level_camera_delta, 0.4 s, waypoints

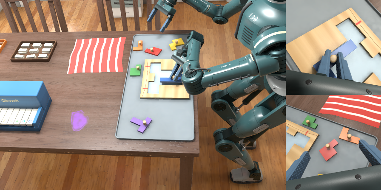R -9 927 1354, -58 72 -38, -54 1 84, 110. L 64 1016 1036, -50 78 -37, -60 0 80, 14. Base. Camera 1073, -6 74 67, 100 8 0

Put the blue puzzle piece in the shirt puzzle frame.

R501499500500499500500 L500505500500500500486 B500500500
